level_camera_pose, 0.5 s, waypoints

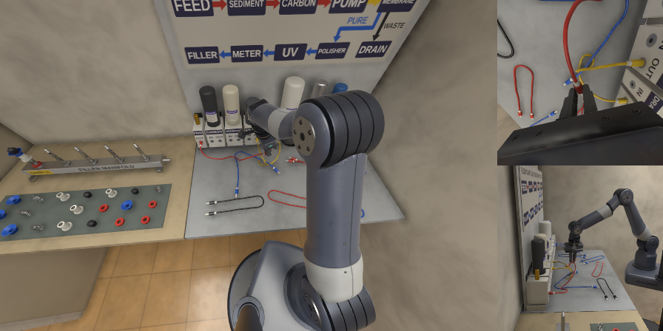R 85 560 476, 22 97 7, -33 0 94, 13. Base. Head 23 54. Camera 678, 0 81 58, 100 0 0
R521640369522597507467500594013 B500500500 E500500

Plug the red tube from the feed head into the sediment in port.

R494636377517594530413500549000 E499499
